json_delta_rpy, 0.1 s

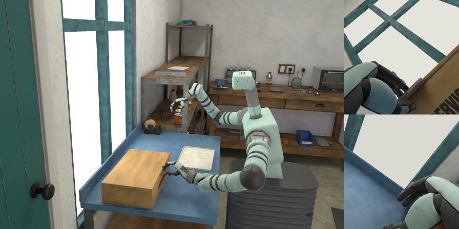R 574 -320 210, 16 26 -95, 99 0 17, 44, tips 13 11 105, 18 68 105, 3 68 105. L 521 308 92, 88 -18 -43, -42 10 -90, 14, tips 13 -27 105, 18 -54 106, 3 -54 106. Base. Camera 291 1589 758, 16 -95 -28, -98 -17 3

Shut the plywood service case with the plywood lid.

{"right": {"grip": 0.59}, "left": {"grip": 0.20}}
